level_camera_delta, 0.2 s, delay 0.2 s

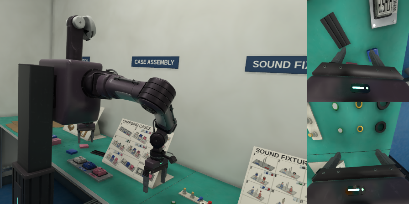R 45 467 872, 0 100 0, -64 0 -77, 110. L -421 463 1373, 5 100 -8, -84 -1 -54, 74. Base. Camera 550, 1 12 99, 100 -8 0

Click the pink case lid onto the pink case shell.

R500500500 L461504595508512504500 B500500500
